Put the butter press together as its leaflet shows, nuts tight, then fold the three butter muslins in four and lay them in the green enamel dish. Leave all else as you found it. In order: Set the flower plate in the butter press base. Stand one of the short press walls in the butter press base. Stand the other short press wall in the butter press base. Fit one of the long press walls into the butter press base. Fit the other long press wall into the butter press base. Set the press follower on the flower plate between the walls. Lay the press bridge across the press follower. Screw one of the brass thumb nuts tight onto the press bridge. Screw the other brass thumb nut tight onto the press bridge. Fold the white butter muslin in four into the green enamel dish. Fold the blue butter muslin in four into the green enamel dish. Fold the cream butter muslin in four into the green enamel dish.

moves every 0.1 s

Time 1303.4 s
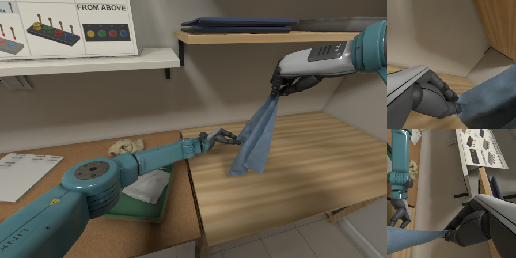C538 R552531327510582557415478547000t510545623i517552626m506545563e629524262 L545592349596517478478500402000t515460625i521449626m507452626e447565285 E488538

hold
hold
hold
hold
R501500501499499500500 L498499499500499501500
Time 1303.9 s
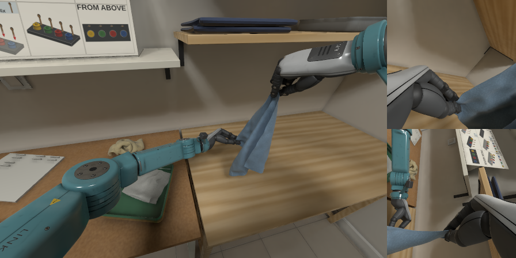C538 R552531327510582557415478547000t510545623i517552626m506545563e629524262 L545592349596517478478500402000t514459625i521449626m503454625e447565285 E488538

R503501501499498501500 L496498498500498502500
R505501501499498501500 L494497497501498503500
R506501501499498502500 L493497495501497504500
R506501502499497502500 L492496494501497504500
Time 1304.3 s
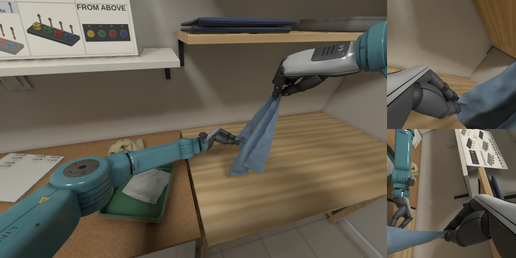C538 R553532327507583556414477545000t510545623i517551626m506545563e629527262 L543591348596521482481500402000t514459625i521449626m503454624e441564286 E488538

R507501502498496502500 L491495494501497505500
R509502503498496502500 L490494493501496506500
R509502503498496502500 L489493492501495506500
R510503503497495503500 L487492491501494507500
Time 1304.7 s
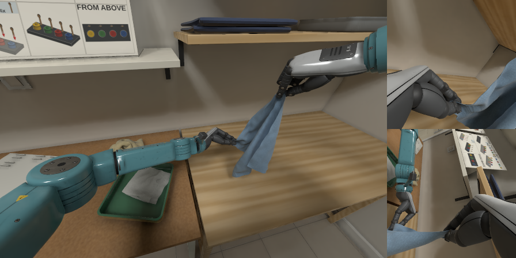C538 R557532329501584554412475541000t510545624i517551626m506545563e630532261 L538589345595529488488500401000t514459625i521449626m503454624e432562286 E488538

R511503503497495503500 L486491491501494508500
R512503503497494503500 L487491491501494509500
R512503504497494503500 L487490490501493509500
R512504504496493504500 L486490490501493510500
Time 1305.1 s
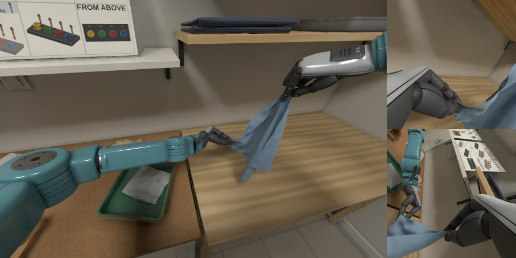C538 R561534330493586550410473534000t510545624i517551626m506545563e631537260 L532585341591541498498501400000t514459625i521449626m504455624e424557286 E488538

R512505504496493504500 L486489490502492511500e490475502
R511505504496493504500 L488488491502492511500
R510505503497493504500 L489488492502493511500
R509505503497494504500 L489489494502497511500
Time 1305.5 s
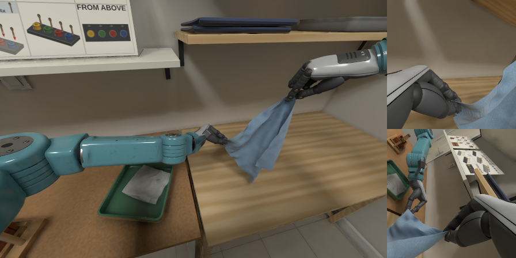C538 R565536331482588544409469526000t510544624i517551625m506545563e632540259 L527581338583555510509504400000t514459625i521449626m504455624e421547286 E488538

R509505503497495503500 L490488495503501512500
R508506503497496503500 L491488495503504512500
R508506503497496503500 L492488495504505512500
R508507502496497502500 L492488496504506512500
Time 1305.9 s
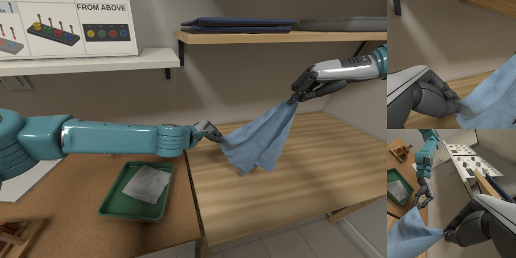C538 R569538332475589538409465521000t510544624i517550625m506545563e632542259 L522576336573568510504510401000t514459625i521449626m504455624e420534286 E488538

R508507502496497502500 L492488496504506512500
R507507503497497502500 L493487496504506511500
R507508503497497502500 L494487496504506512500e504464492
R506508502497496503500 L494487497504506512500
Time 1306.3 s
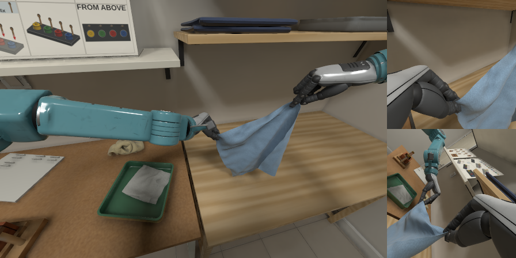C538 R572541333471590533409464519000t510544624i517550625m506545563e632542259 L518571334561579508493516402000t514459625i521449626m504455624e420520283 E488538

R506508502497496503500 L495488497504506512500
R505508502497497502500 L495488497503506512500
R505508502497497502500 L496487497503506512500
R504508502497497503500 L497486498504506512500
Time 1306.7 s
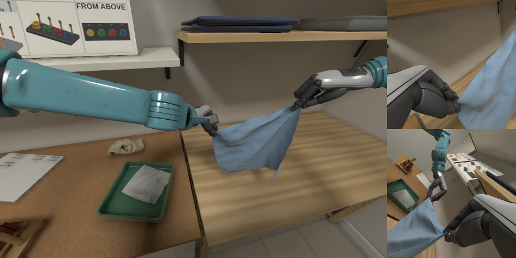C538 R574545333466590527409461516000t510544624i517550625m506545563e632542260 L516566332547588508481519404000t515458625i521449626m504456623e424507279 E488538

R503509502497497503500 L498487498504506512500t504470485
R502509501497497502500 L498487498504506512500e514475488
R501509500497497502500 L499487499504505512500
R500508500497499501500 L500486499504503513500
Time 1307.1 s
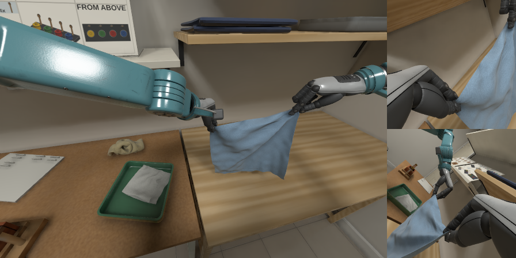C538 R575549334461590522410458513000t510544624i517550625m506545563e631541260 L514561332531594510469520407000t515458624i521449626m504456623e429497274 E488538

R500510500496500501500 L500487499504502513500
R499509499497501501500 L501486499504501513500
R498509498497501501500 L501485499504501513500
R497509497497501501500 L501484500504501514500
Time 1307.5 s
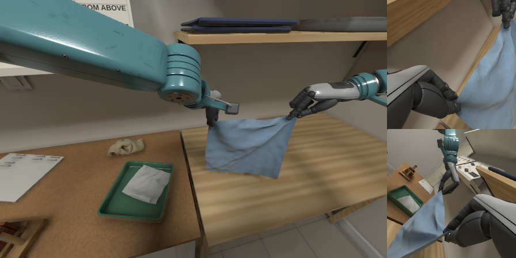C538 R574553333460590517411458516000t510544624i517550625m506545563e631543260 L514555332513598515464519409000t515457624i521449626m504456623e436491270 E488538

R497510497497501501500 L501484500504501514500e511498499
R497510496497501501500 L501485500504501513500e508503503
R496510496497501501500 L501485501504501513500e509503503
R495510496497501500500 L501486501504501513500e511502502
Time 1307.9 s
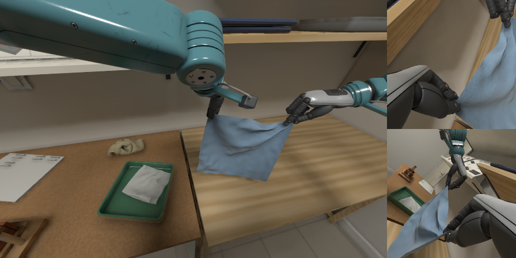C538 R573557332459590514412457519000t510544624i517550625m506545563e632545259 L514549332494598521458517411000t515457624i521449626m504456623e441491270 E488538

R496510496497501500500 L501486500504501513500i497523489e512503502
R495510496497502501500e501504497 L501486500504501513500e513503502
R495509497497502501500 L502487500504500513500e513504502
R494509496496502501500 L502488500505500513500e516504502
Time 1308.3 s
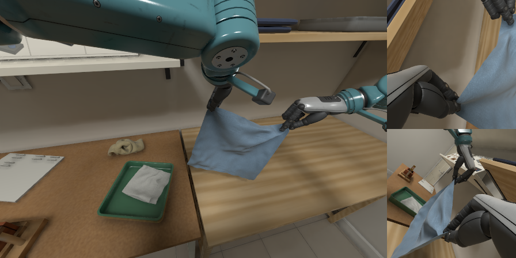C538 R570561330459591511412458523000t510544624i517550625m506545563e632547257 L513542332476593527455513412000t515457624i522449626m504456623e446493271 E488538

R493509496496502500500 L502489501505500514500e516504501
R491509496496503500500 L502489501505500513500e516504501
R489508495497503500500 L503489501505500513500e516505501
R489508494497503500500 L503490501505500512500e517505501
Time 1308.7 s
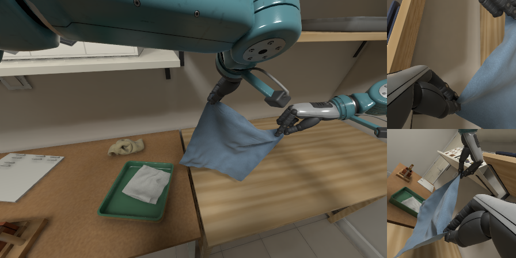C538 R567565328460591507413459529000t510544624i517550625m506545563e632549256 L514537333458585533452511413000t515457624i522449626m504456623e453494272 E488538

R489507495497503500500 L503491501505500512500e515506501
R489507495497502500500 L503492501505500511500e513507502
R488506495497502500500 L503493501504500510500e511508502
R489506496497502500500 L503494500504500509500
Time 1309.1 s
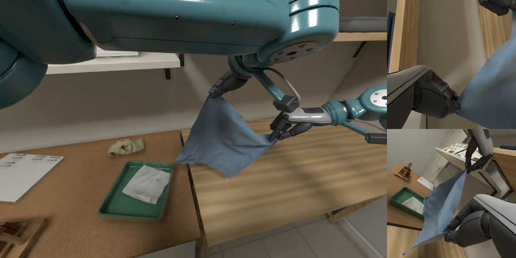C538 R562568326460592505414461534000t510544624i517550625m506545563e632550256 L514534334445575538451508413000t515457624i522449626m504456623e459497273 E488538

R490506496497502500500 L502494501503500508500
R491504496 L502494501503500508500
R492504496499501500500 L502496501503500507500e508503499
R493503497498502501500 L501497500502500506500e505506502
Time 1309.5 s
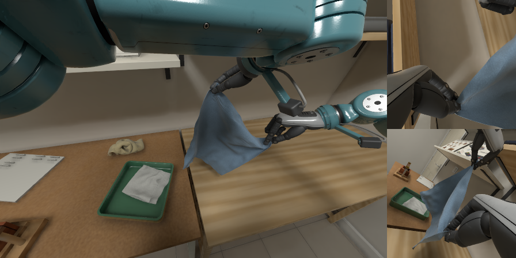C538 R558570324461592503415462537000t510544624i517550625m506545563e632550256 L515531334437566542450507414000t515456624i522449626m504456623e463498272 E488538

R494503498 L501497501502500505500
R495502498499501500500 L501497501502500504500
R496502499 L501498500501500503500
hold
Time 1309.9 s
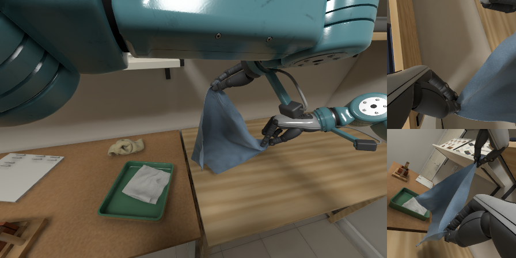C538 R556571323460592502416463539000t510544624i517550625m506545563e632550256 L515530334434561543449505414000t515457624i522449626m504456623e465499271 E488538

hold
hold
L501500500
hold
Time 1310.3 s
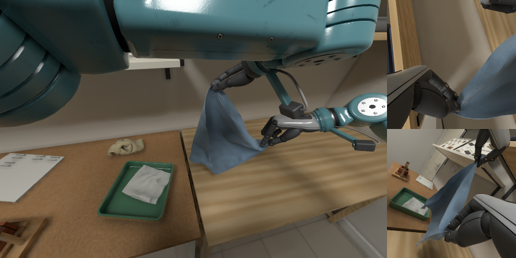C538 R555571323460592502416463539000t510544624i517550625m506545563e632549256 L515530334433561543449505414000t515457624i522449626m504456623e465499271 E488538

hold
hold
hold
hold
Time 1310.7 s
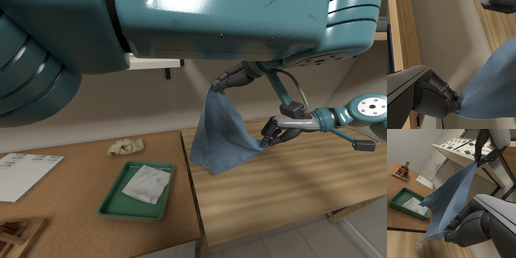C538 R555571323460592502416463539000t510544624i517550625m506545563e632549256 L515530334433561543449505414000t515457624i522449626m504456623e466499271 E488538

hold
hold
hold
hold
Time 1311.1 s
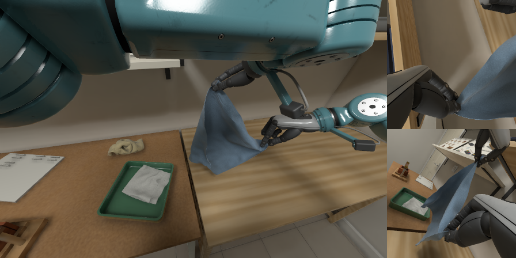C538 R555571323460592502416463539000t510544624i517550625m506545563e632549256 L515530334433561543449505414000t515457624i522449626m504456623e466499271 E488538

hold
hold
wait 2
Rt507524489i505474487
Rt507518493i503482492m500499504
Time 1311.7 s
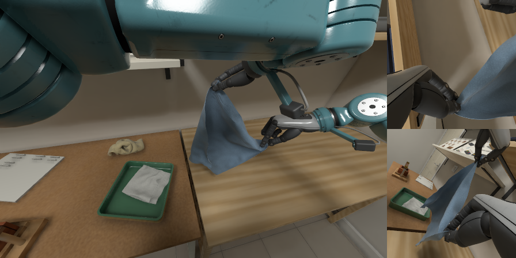C538 R555571323460592502416463539000t510544624i517550625m506545563e632549256 L515530334433561543449505414000t515457624i522449626m504456623e466499271 E488538

Rt504497501i500509502m499497521
Rt502472504i499537503m498515550
Rt505451501i502552500m498547556
Rt502459500i504541498m499564539
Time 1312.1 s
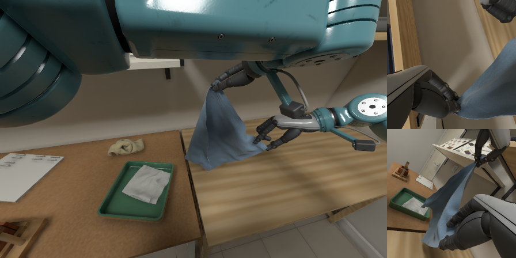C538 R555571323460592502416463539034t512520628i517582629m505557612e632549256 L515530334433561543449505414000t515457624i522449626m504456623e466499271 E488538

Rt504472497i503519497
Rt502484496i503509497
Rm500507499
hold
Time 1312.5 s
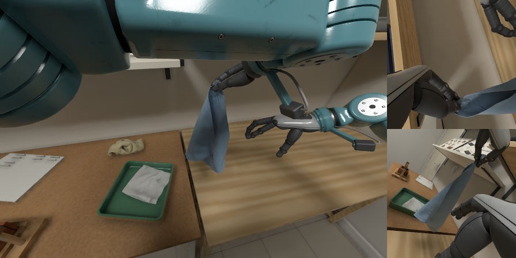C538 R555571323460592502416463539096t515490624i521602626m504605626e632549256 L515530334433561543449505414000t515457624i522449626m504456623e466499271 E488538

hold
R501500500499501500500t500503501i500502500m500499500
R502500500498502501500t500512502i500496500m500494500
R503500501497503501500t500517502i500490500m500489500
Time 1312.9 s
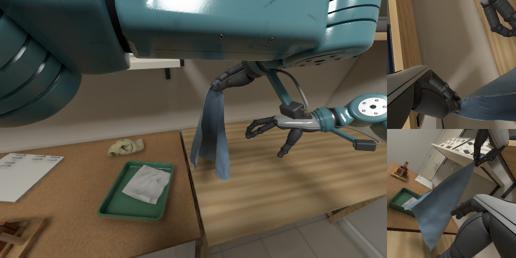C538 R556571323460592501417463541096t515492624i521601626m504604626e632550255 L515530334433561543449505414000t515457624i522449626m504456623e466499271 E488538

R504500501496504502500i500489500m500489500
R505501501495504502500t500510500i500490500m500489500
R505501502494505503500t500509500i500490500m500488500
R506501502493506503500t500510500i500489500m500488500
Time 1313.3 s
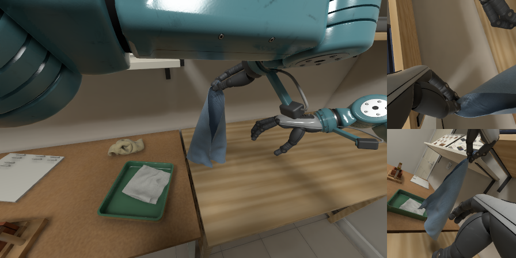C538 R558571324457590497421463548065t515508625i521587626m504589626e632551254 L515530334433561543449505414000t515457624i522449626m504456623e466499271 E488538

R506502502492507503500t500510500i500490500m500488500
R507502502492508503500t500509500i500489500m500488500
R507502502491508504500t500508500i500495500m500488500
R507503502491509504500t500502500i500494500m500495500
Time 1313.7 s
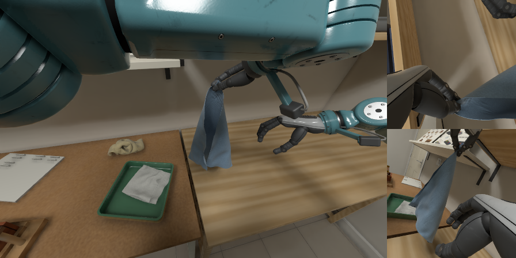C538 R560572324452587491428466561040t515519625i521574626m504574626e632553253 L515530334433561543449505414000t515457624i522449626m504456623e466499271 E488538

R507504502491509504500t500504500i500496500m500496500
R506504501491509504500t500504499i500495499m500498499
R505504501490508504500t501512497i500491498m500495499
R505504501490508504500t500501500i500499500m500499500
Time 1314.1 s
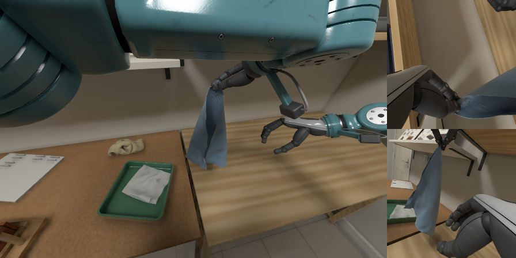C538 R563574325445582486439472574028t515525624i521568625m505570625e632556250 L515530334433561543449505414000t515457624i522449626m504456623e465499271 E488538

R504504500491509504500
R504505500491509504500i500504501
R503505500491509505500t500498500
R502505500491509505500
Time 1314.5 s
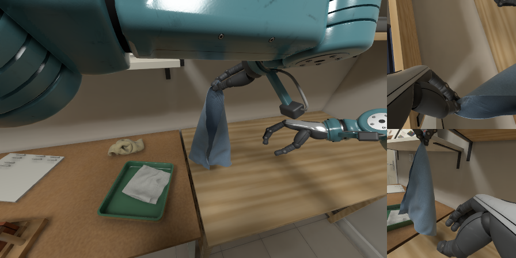C538 R564575325438576483451479585031t515524625i521569626m505569625e632558248 L515530334433561543449505414000t515457624i522449626m504456623e466499271 E488538

R502505499491508504500
R501507499492508506500
R501508498493509508500
R501510497493509508500e499507487
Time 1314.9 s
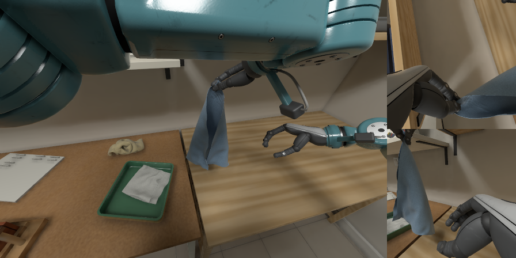C538 R564578324429568482464486592031t515523624i521570626m505570625e632561244 L515530334433561543449505414000t515457624i522449626m504456623e466499271 E488538

R501511497494508508500
R501512496494508508500
R501513495494509508500
R500513495494509508500
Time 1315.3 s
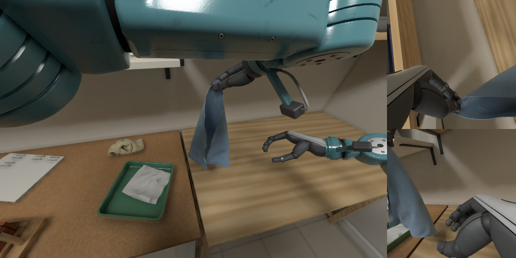C538 R564582322419557486478492597031t515523624i521570626m505570625e631565237 L515529334433561543449505414000t515457624i522449626m504456623e466499271 E488538

R500512496494509508500
R500511496495509508500
R499510495496509509500
R498509495498509509500
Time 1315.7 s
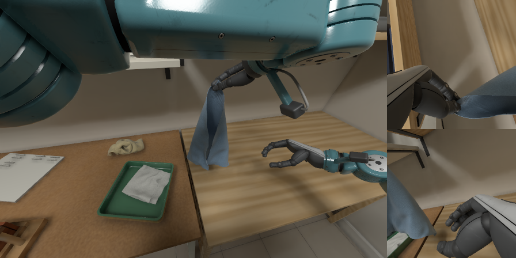C538 R564587321411546494492497600031t515523624i521570626m505570625e629569230 L515529334433561543449505414000t515457624i522449626m504456623e466499271 E488538

R497508495499510508500
R495508494500511508500
R494507494500511508500
R493506494500510508500e492506483
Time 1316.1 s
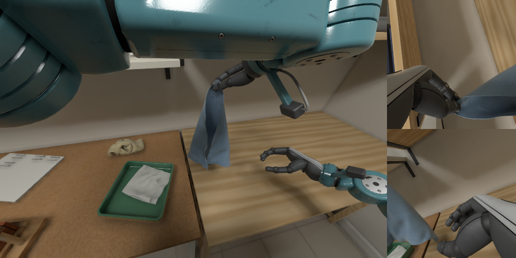C538 R562589319407535508507498600031t515523624i521570626m505570625e625574222 L515529334433561543449505414000t515457624i522449626m504456623e466499271 E488538

R493506495500508507500
R494505495500507506500
R494504496500507505500
R495503497500506504500
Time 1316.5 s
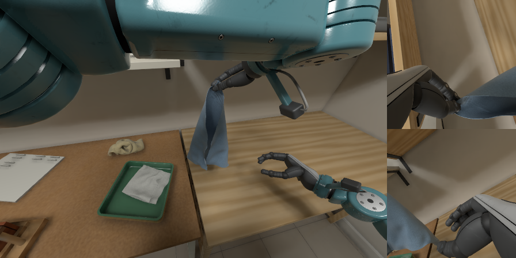C538 R559591318405526519519499598031t515523624i521570626m505570625e622576216 L515530334433561543449505414000t515457624i522449626m504456623e466499271 E488538

R496503497500505504500
R497502498500504503500
R497501498500503502500
hold
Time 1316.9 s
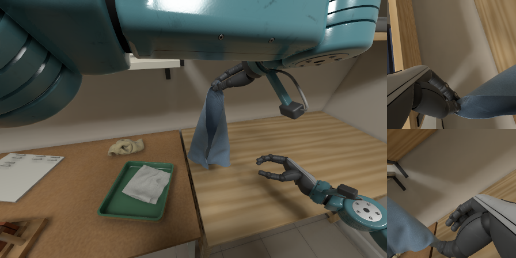C538 R557592317406522525525500597031t515523624i521570626m505570625e621577214 L515530334433561543449505414000t515457624i522449626m504456623e466499271 E488538

hold
hold
hold
hold
